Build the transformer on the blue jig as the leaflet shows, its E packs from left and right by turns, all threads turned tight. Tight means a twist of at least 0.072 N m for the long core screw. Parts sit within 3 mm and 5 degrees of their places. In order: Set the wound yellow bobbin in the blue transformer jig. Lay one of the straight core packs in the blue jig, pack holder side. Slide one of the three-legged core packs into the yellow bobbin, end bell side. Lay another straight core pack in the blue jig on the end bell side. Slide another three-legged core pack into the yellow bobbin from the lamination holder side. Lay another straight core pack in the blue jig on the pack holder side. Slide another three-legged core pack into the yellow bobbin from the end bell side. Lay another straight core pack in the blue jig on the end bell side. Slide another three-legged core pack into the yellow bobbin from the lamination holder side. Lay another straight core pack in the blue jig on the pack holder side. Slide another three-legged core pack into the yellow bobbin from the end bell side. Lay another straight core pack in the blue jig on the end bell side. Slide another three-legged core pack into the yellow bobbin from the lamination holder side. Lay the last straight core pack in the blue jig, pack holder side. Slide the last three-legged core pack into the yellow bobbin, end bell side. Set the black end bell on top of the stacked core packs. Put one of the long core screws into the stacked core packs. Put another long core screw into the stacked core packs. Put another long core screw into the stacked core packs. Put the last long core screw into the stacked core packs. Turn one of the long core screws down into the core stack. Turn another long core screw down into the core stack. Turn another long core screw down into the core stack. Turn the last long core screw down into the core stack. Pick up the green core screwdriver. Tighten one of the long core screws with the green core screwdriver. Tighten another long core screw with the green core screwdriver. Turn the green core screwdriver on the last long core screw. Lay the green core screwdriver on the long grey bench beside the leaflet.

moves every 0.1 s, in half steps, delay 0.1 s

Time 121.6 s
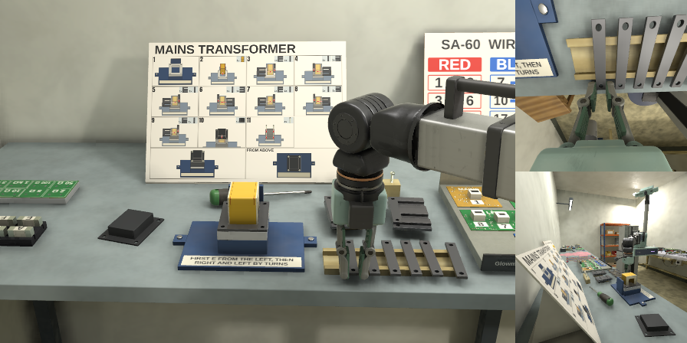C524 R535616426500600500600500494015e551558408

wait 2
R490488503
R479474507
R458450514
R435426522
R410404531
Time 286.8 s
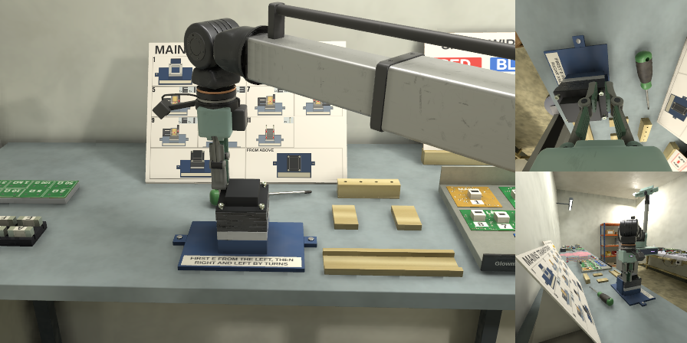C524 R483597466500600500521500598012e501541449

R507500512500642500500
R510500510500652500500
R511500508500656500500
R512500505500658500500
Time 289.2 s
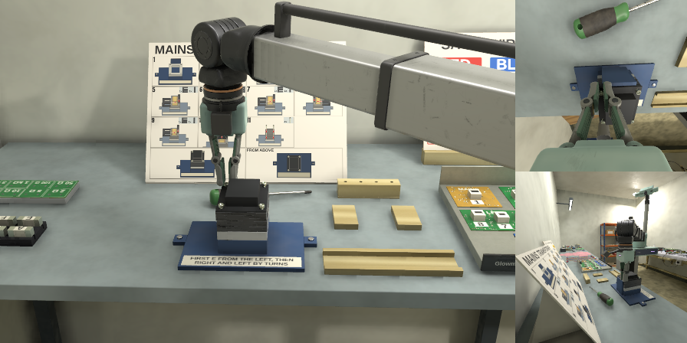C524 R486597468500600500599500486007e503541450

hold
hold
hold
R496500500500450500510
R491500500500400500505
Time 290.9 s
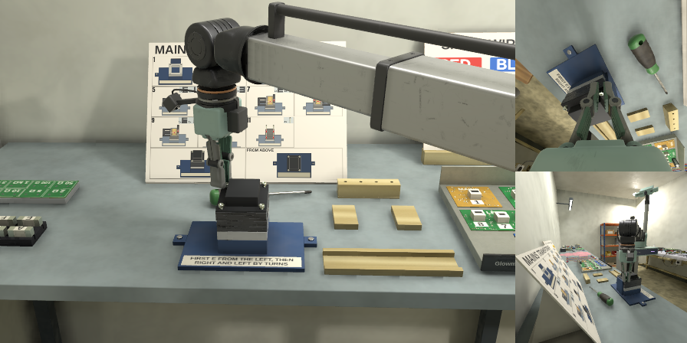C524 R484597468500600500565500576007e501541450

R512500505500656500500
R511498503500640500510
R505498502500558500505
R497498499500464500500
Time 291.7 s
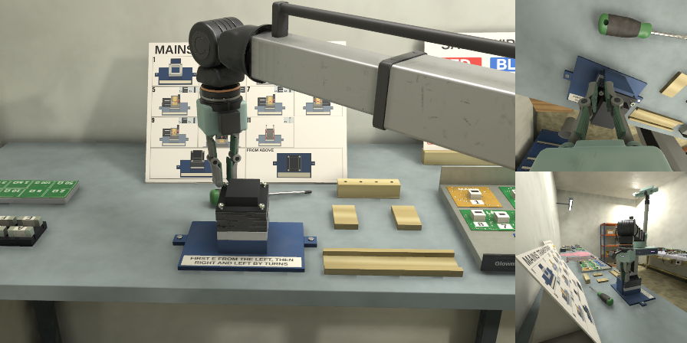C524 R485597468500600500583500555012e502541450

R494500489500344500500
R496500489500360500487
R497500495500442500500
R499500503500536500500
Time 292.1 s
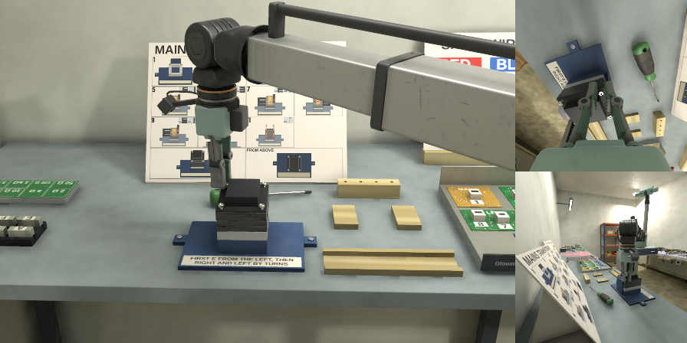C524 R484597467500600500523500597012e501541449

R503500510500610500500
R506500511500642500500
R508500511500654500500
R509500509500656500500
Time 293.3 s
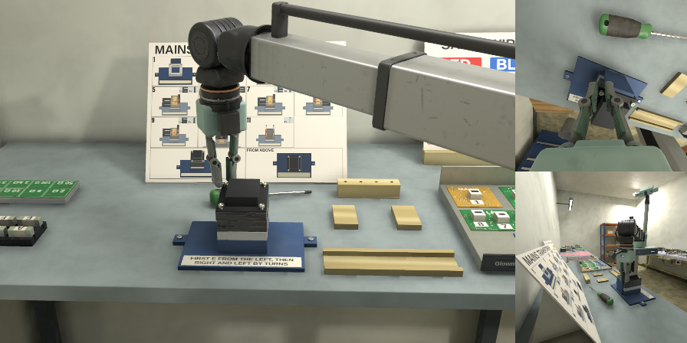C524 R484597468500600500584500555012e502541450

R493500488500342500500
R496500489500358500487
R498500496500442500500
R500500504500538500500
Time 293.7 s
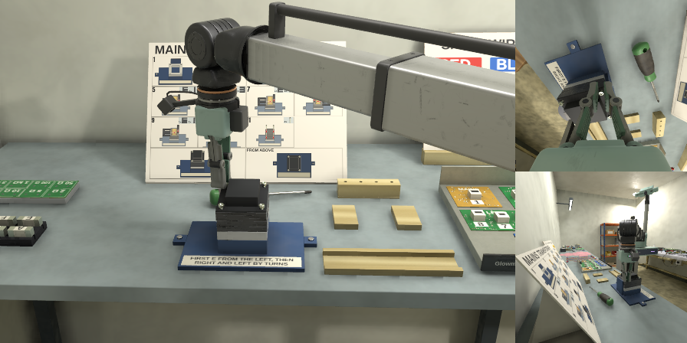C524 R483597467500600500522500597008e501541449

R503500510500610500500
R506500511500642500500
R508500510500652500500
R511500508500656500500
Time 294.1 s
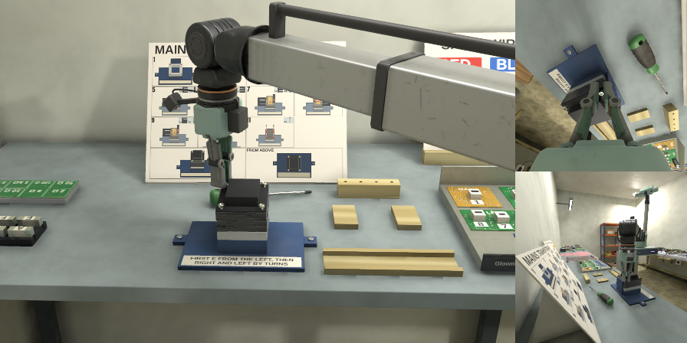C524 R484597468500600500565500576007e502541450

R512500505500658500500
R511500503500650500500
R508500502500608500500
R504500500500560500500
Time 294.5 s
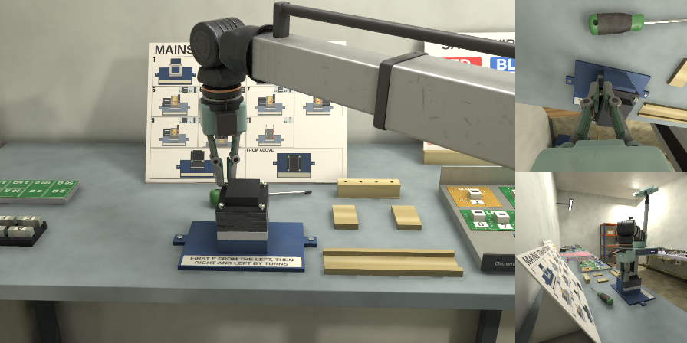C524 R486597468500600500600500500007e503541450

hold
hold
hold
hold
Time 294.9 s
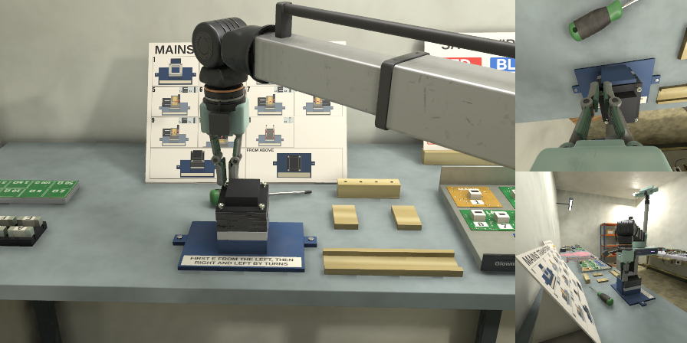C524 R486597468500600500599500483007e504541450

R496500500500450500510
R491500500500400500505
R487500498500362500500
R488500495500350500500
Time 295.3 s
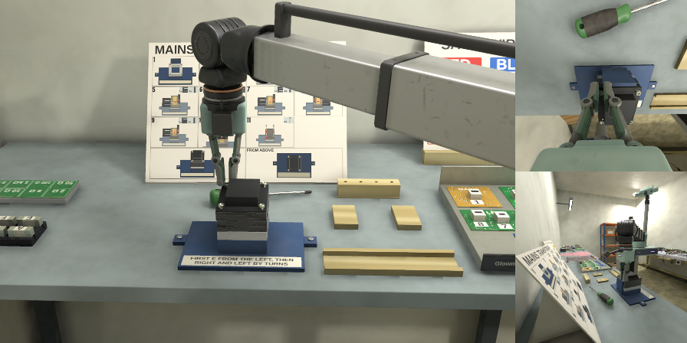C524 R486597468500600500599500515011e503541450

R489500492500346500500
R491500491500344500500
R494500489500342500500
R497500490500358500487
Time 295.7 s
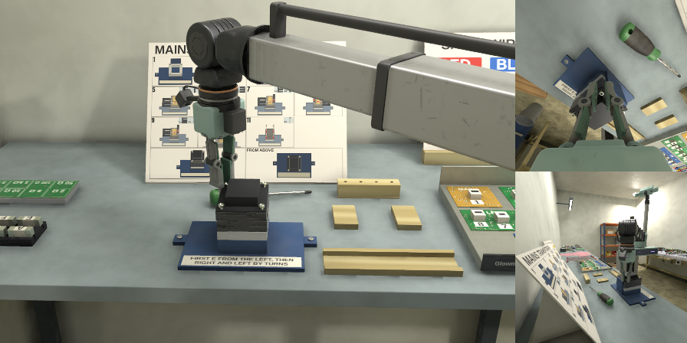C524 R484597467500600500561500579012e501541449

R500500496500442500500
R501500502500538500500
R502500508500610500500
R506500511500642500500
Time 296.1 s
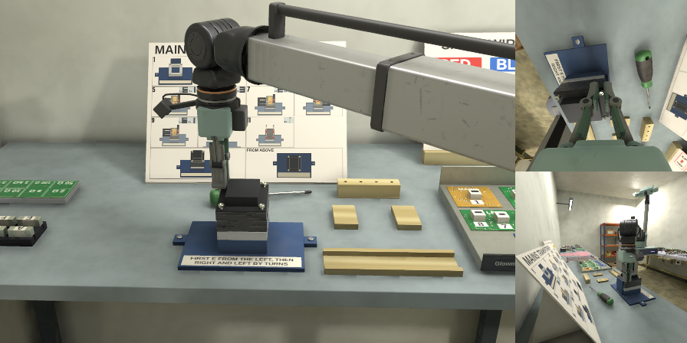C524 R484597467500600500529500596008e501541449

R508500510500652500500
R509500509500656500500
R512500505500658500500
R511500503500642500510
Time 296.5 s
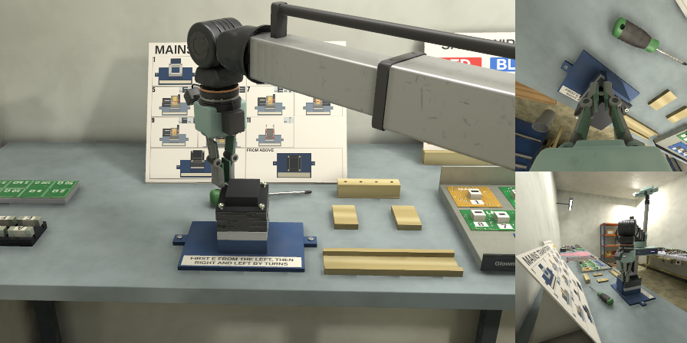C524 R485597468500600500591500541007e502541450

R505500502500558500504
R496500500500462500500
R490500499500390500500
R488500495500358500500
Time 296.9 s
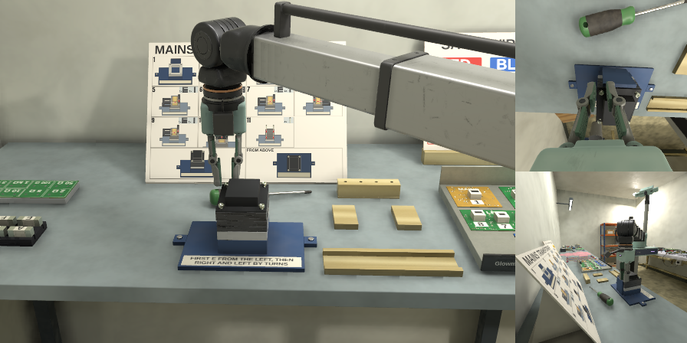C524 R485597468500600500599500517012e503541450

R489500492500346500500
R492500490500344500500
R494500489500342500500
R496500489500360500488
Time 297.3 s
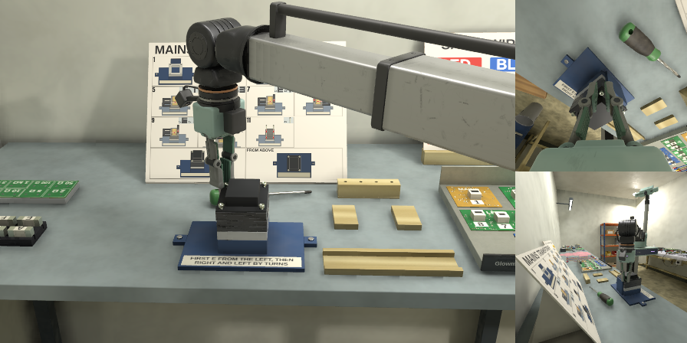C524 R484597467500600500561500579012e501541449

R498500496500442500500
R500500504500538500500
R503500510500610500500
R506500511502642499500
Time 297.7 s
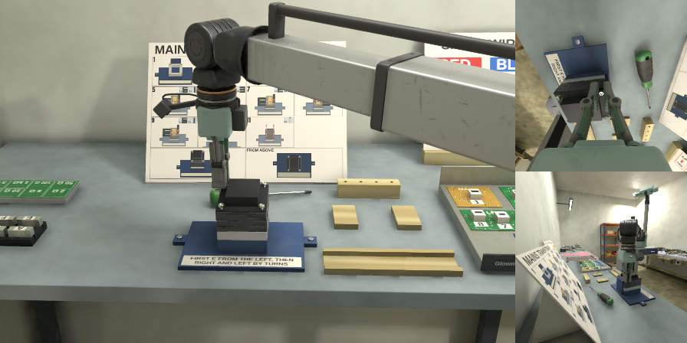C524 R483597467500600500521500598007e501541449

R508500510500652500500
R511500508500656500500
R512500505500658500500
R511500503500642500510
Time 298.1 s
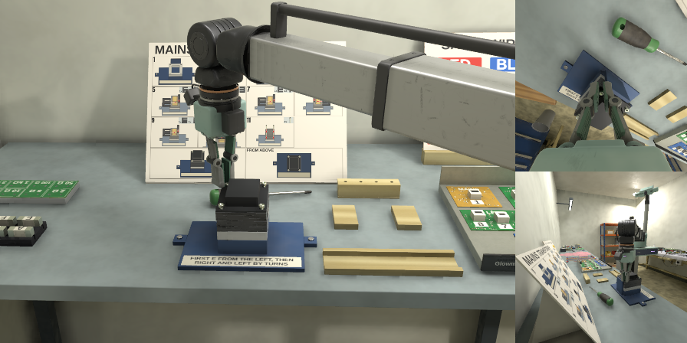C524 R485597468500600500591500541007e503541450

R505500502500558500505
R496500500500462500500
R490500499500390500500
R488500495500358500500
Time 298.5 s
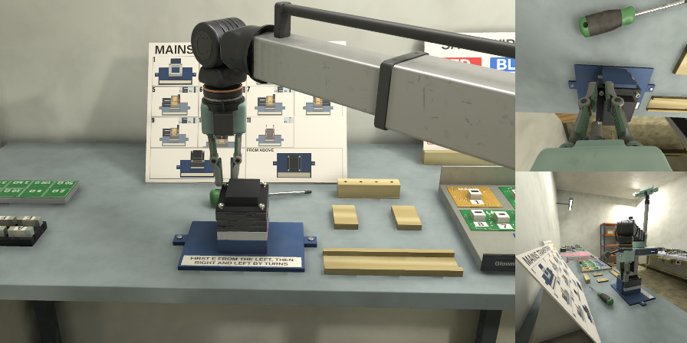C524 R486597469500600500600500509012e503541450

R489500492500346500500
R492500490500344500500
R494500489500342500500
R496500489500360500487
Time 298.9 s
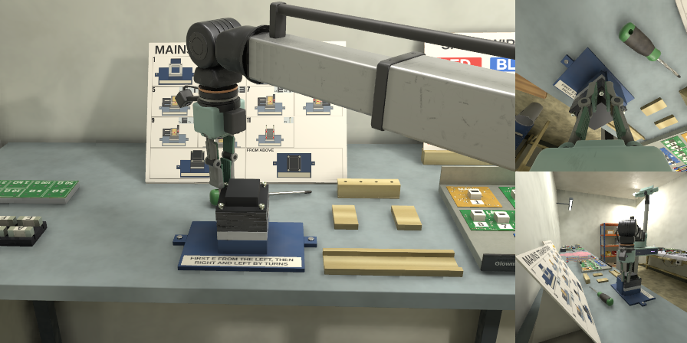C524 R484597467500600500552500586012e501541449

R497500495502442499500
R499500503502538499500
R503500510500610500500
R506500511500642500500
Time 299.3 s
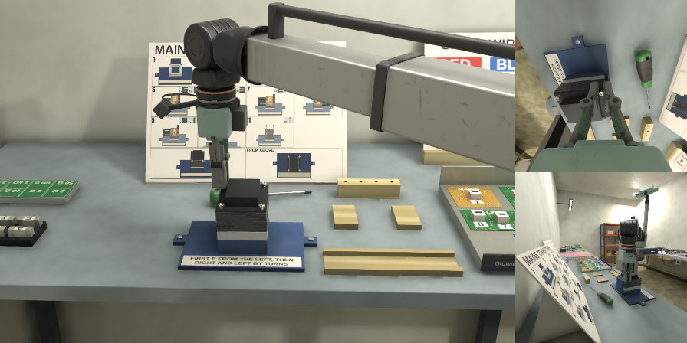C524 R483597467500600500529500596007e501541449

R508500511500652500500
R511500508500656500500
R512500505500658500500
R513500502500650500500
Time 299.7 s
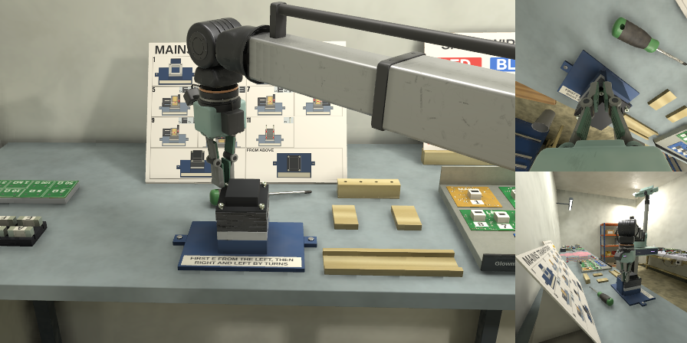C524 R485597468500600500586500551007e502541450

R510500501500608500500
hold
hold
hold
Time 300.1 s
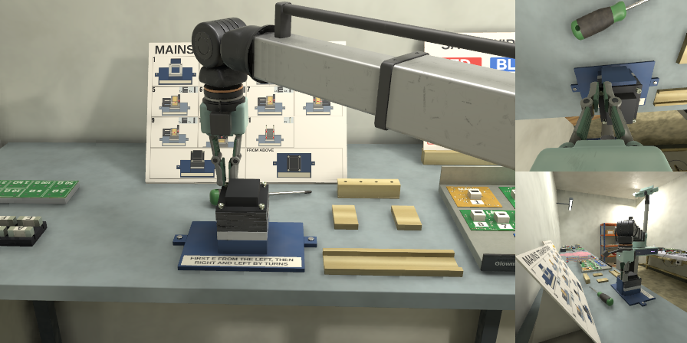C524 R486597468500600500599500485007e503541450

R500500500500502500500
hold
hold
hold
R496500500500450500510
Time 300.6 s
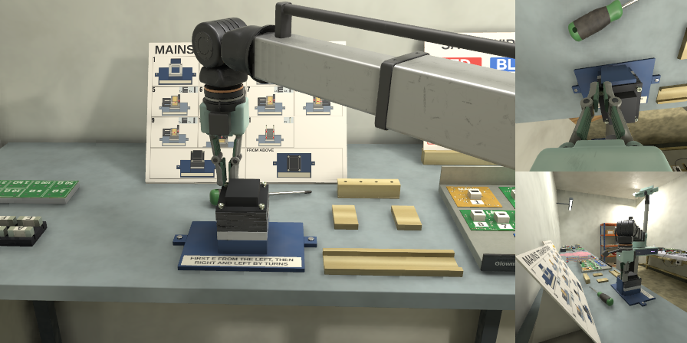C524 R486597468500600500599500483007e503541450

R491500500500400500505
R487500498500362500500
R486500496500350500500
R489500492500346500500
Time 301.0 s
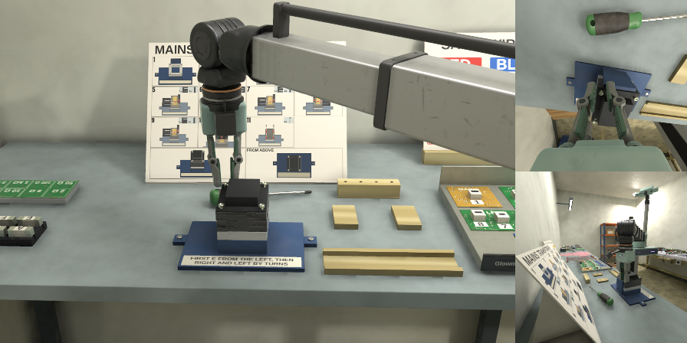C524 R485597468500600500597500525013e502541450

R491500491500344500500
R494500489500342500500
R496500489500358500487
R500500496500442500500
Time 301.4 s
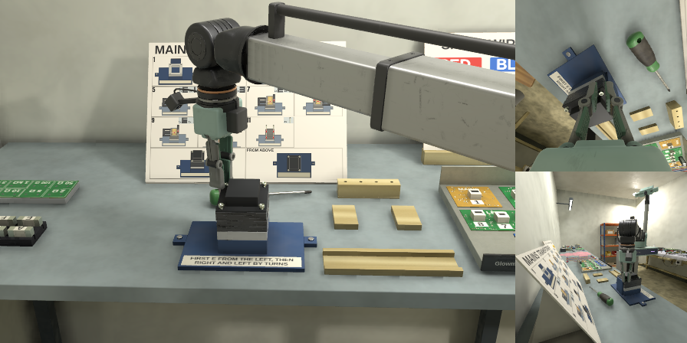C524 R484597467500600500542500591012e501541449

R502500504500538500500
R503500510500610500500
R506500511500642500500
R509500509500654500500
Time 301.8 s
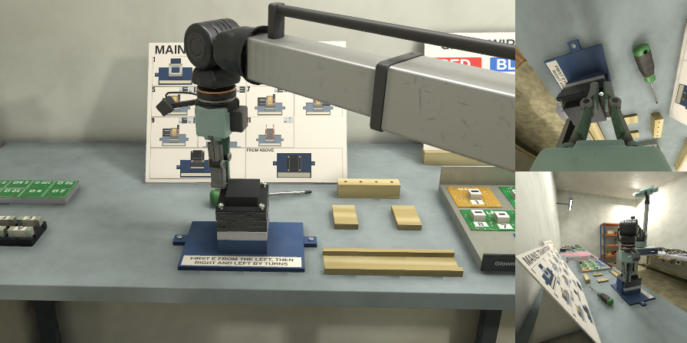C524 R483597467500600500538500593007e501541449

R511500508500656500500
R512500505500656500500
R511500503500640500510
R504500500500558500505
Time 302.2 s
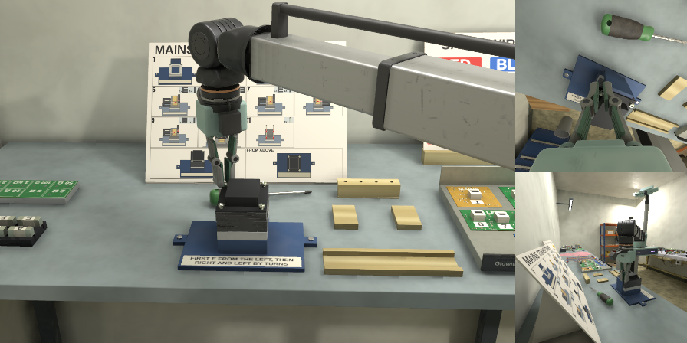C524 R485597469500600500598500520007e503541450

R497500499500464500500
R490500499500390500500
R489500497500358500500
R489500492500346500500
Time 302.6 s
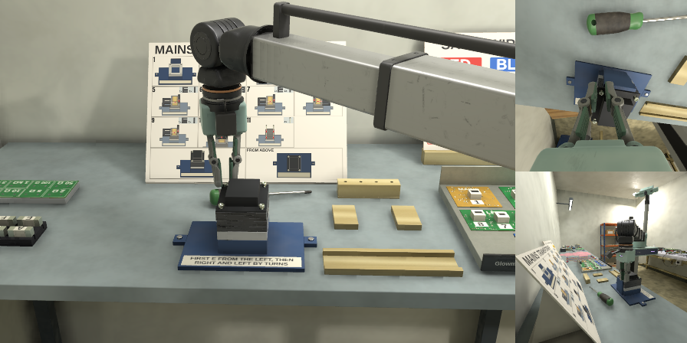C524 R485597468500600500593500536012e502541450

R491500491500344500500
R493500488500344500500
R496500489500360500487
R500500496500442500500
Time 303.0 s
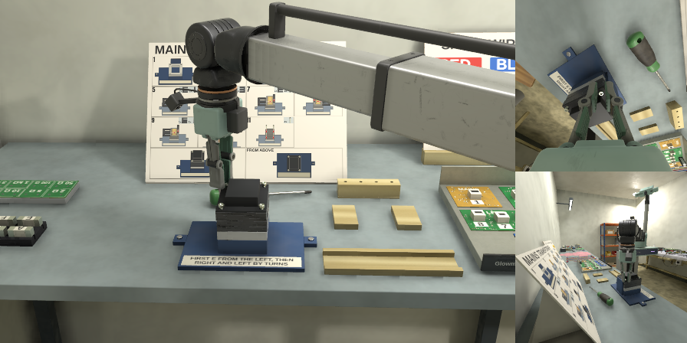C524 R484597467500600500542500591012e501541449

R500500504502536499500
R503500510500610500500
R506500511500642500500
R508500510500654500500
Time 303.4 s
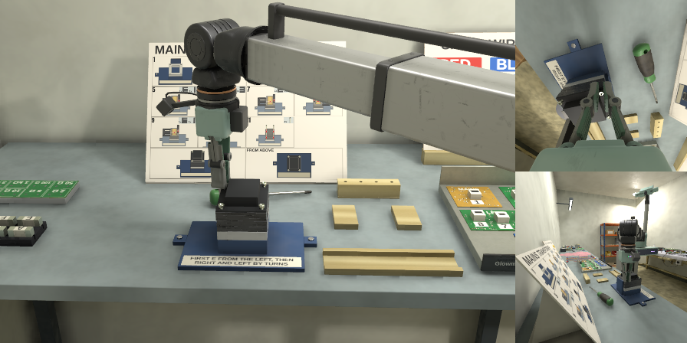C524 R484597467500600500547500588007e501541449

R509500509500656500500
R512500505500656500500
R511500503500640500510
R505500502500558500505
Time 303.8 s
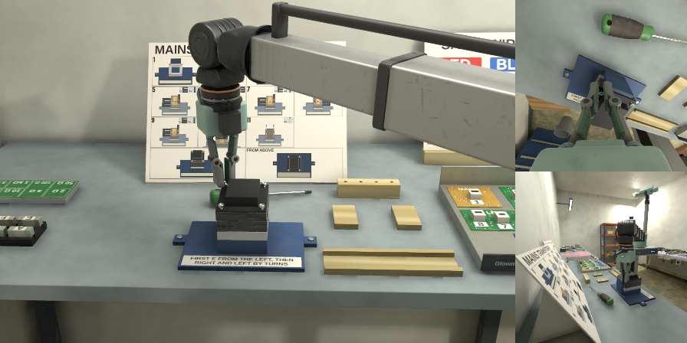C524 R485597468500600500595500530007e502541450

R496500500500464500500
R492500498500390500500
R488500495500358500500
R489500492500346500500
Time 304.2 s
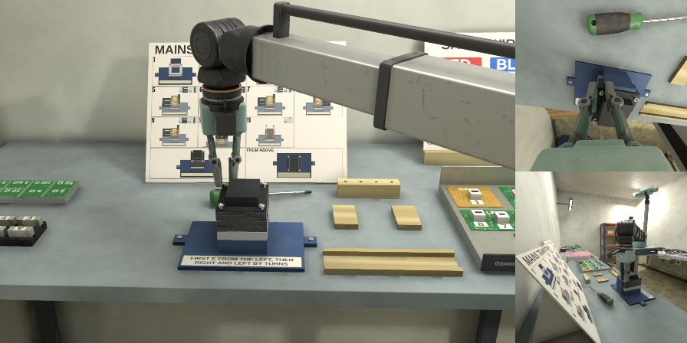C524 R485597468500600500597500526012e503541450

R491500491500344500500
R494500489502344499500
R496500489502360499487
R497500495500442500500
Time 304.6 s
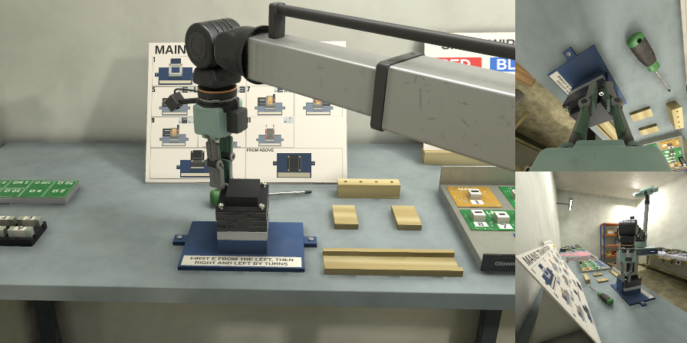C524 R484597467500600500532500595012e501541449

R499500503500536500500
R503500510500610500500
R506500511500642500500
R508500511500654500500
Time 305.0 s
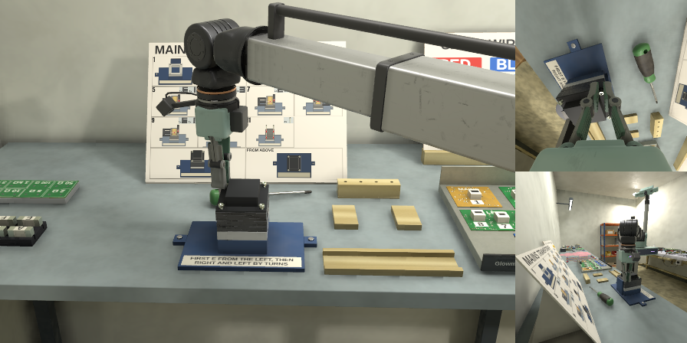C524 R484597467500600500547500588007e501541449

R509500509500656500500
R512500505500656500500
R511500503500648500500
R508500502500608500500
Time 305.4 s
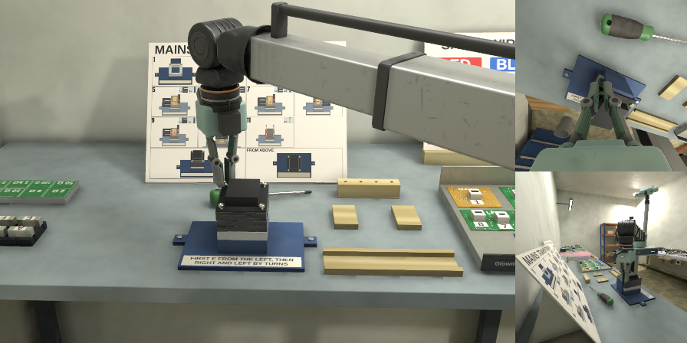C524 R485597468500600500598500520007e503541450

hold
R503500501500524500500
hold
hold
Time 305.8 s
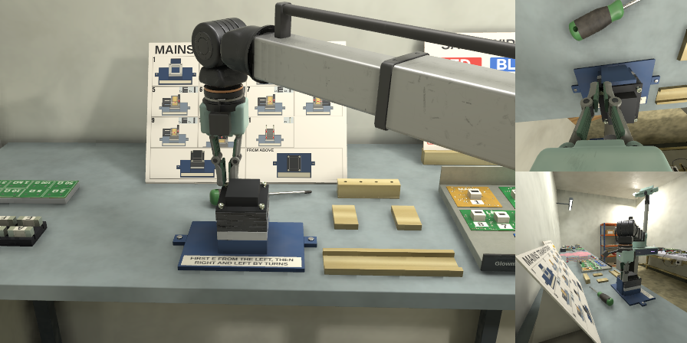C524 R486597468500600500599500483007e503541450

hold
R496500500500450500510
R491500500500400500505
R487500498500362500500
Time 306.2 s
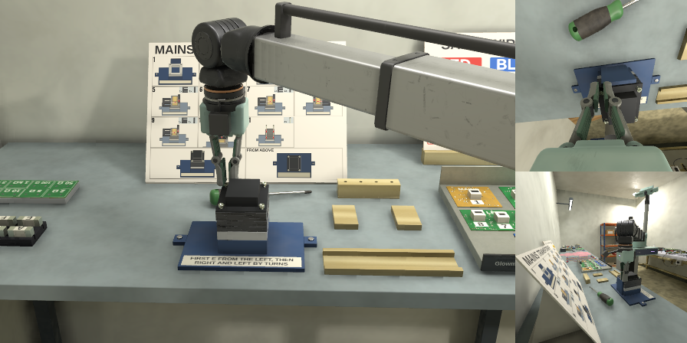C524 R486597468500600500599500488007e503541450

R488500495500350500500
R489500492500346500500
R491500491500344500500
R494500489500342500500
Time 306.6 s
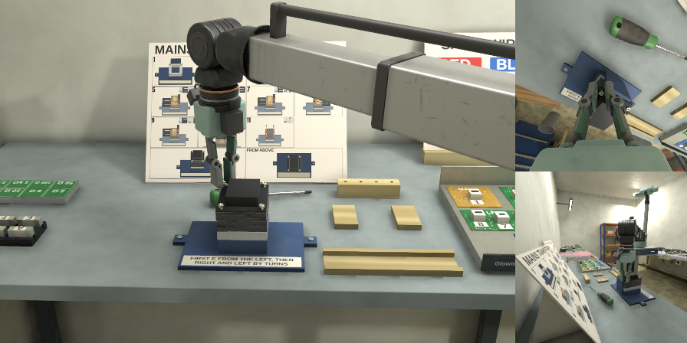C524 R484597468500600500570500572012e501541450

R496500489500358500487
R499500494500442500500
R500500504500538500500
R503500510500610500500
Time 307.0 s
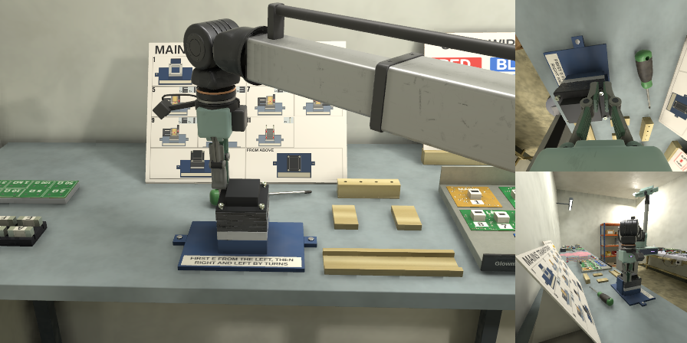C524 R483597466500600500513500599007e501541448

R506500511500642500500
R508500510500652500500
R511500508500656500500
R512500505500658500500
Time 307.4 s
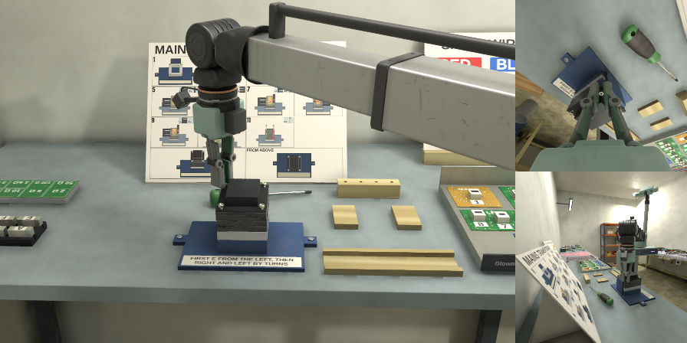C524 R484597468500600500580500560007e502541450

R511500503500642500510
R505500502500558500505
R497500499500462500500
R492500498500390500500
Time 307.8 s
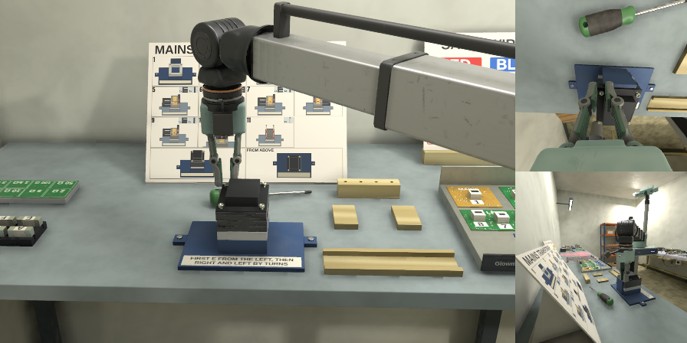C524 R486597468500600500600500500017e503541450

R488500495500358500500
R489500492500346500500
R491500491500344500500
R492500490500342500500
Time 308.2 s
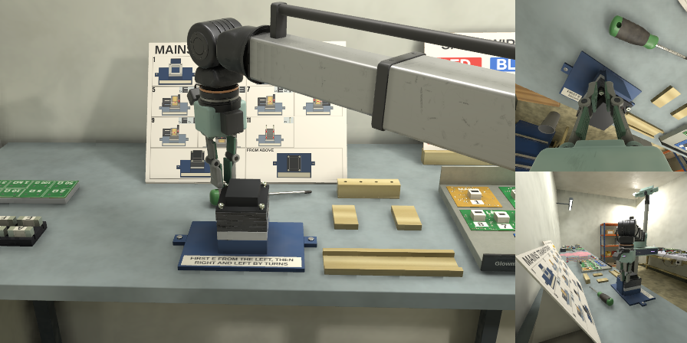C524 R484597468500600500569500572012e501541450

R494500489500360500487
R498500496500442500500
R501500502500538500500
R505500509500610500500
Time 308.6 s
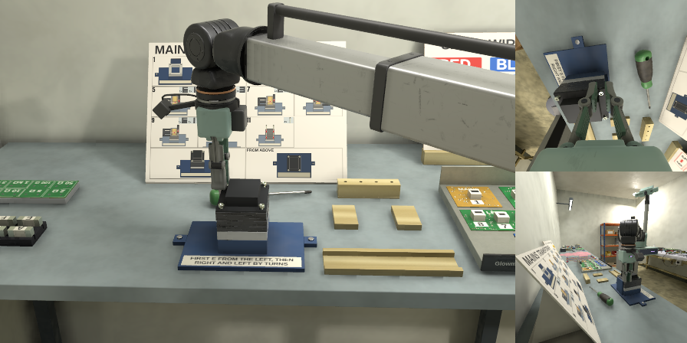C524 R483597466500600500515500599008e501541449

R506500511500642500500
R509500509500652500500
R511500508500656500500
R512500505500658500500
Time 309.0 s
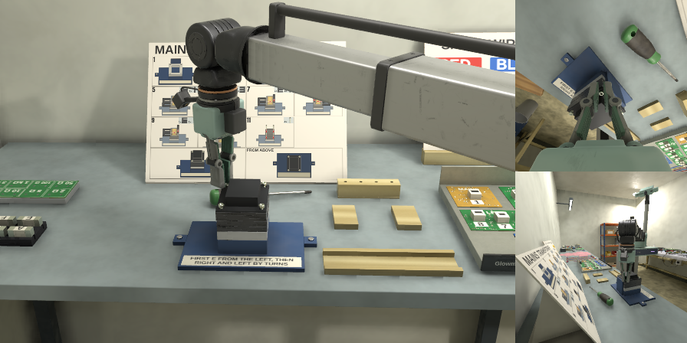C524 R484597468500600500573500568008e501541450

R513500502500642500510
R504500500500558500504
R497500499500462500500
R490500499500390500500
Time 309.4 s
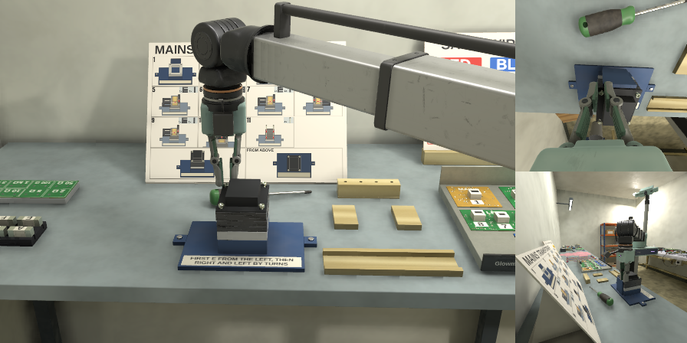C524 R486597468500600500600500503017e503541450

R489500497500358500500
R489500492500346500500
R491500491500344500500
R493500488500342500500
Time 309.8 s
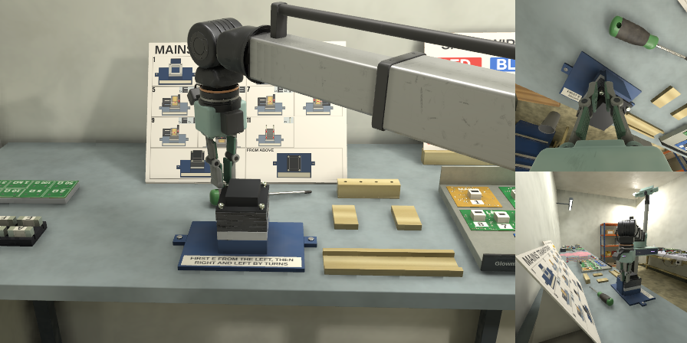C524 R484597468500600500577500564012e502541450

R496500489500360500488
R498500496500442500500
R500500504500538500500
R503500510500610500500
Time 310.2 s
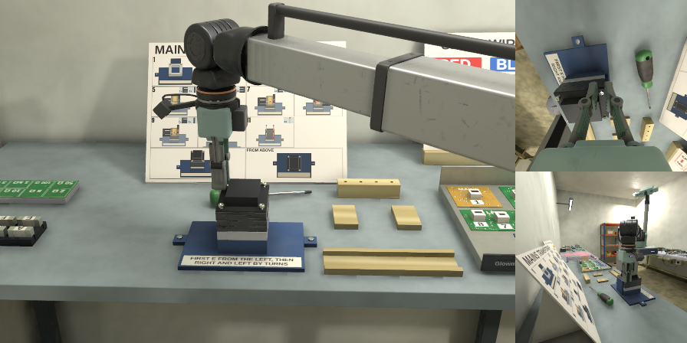C524 R483597466500600500515500599008e501541449

R506500511500642500500
R508500510500652500500
R509500509500656500500
R512500505500658500500
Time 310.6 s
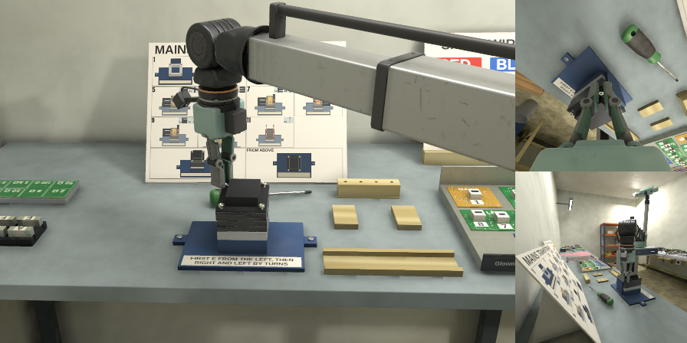C524 R484597468500600500573500568007e502541450

R511500503500650500500
R508500502500608500500
hold
hold
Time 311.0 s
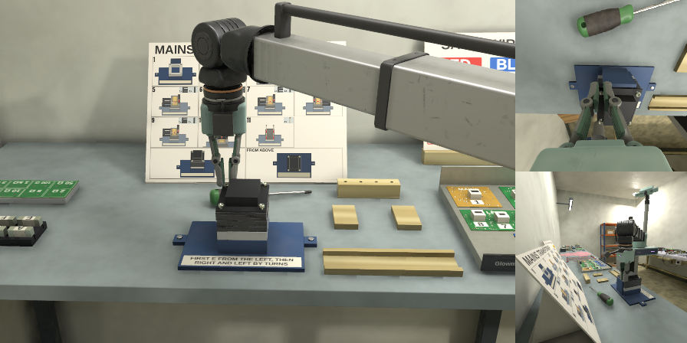C524 R486597468500600500600500493007e503541450

hold
R500500500502502499500
hold
hold
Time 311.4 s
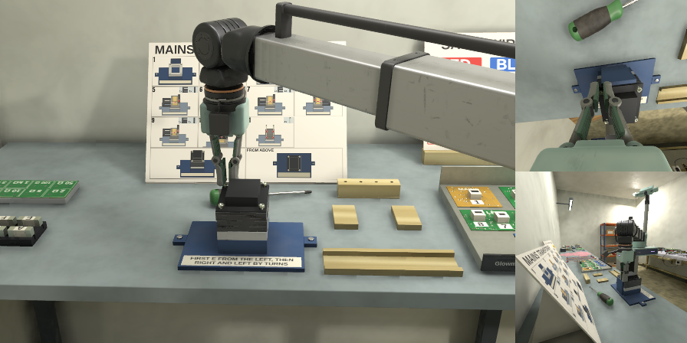C524 R486597468500600500599500483007e504541450

R500500500500500500500
R498500501500474500510
R494500501500426500505
R490500499500382500500
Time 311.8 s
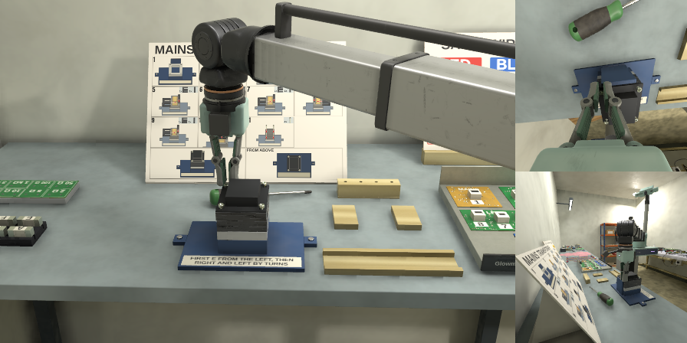C524 R486597468500600500599500486007e503541450

R487500498500356500500
R487500493500348500500
R491500491500344500500
R492500490500344500500
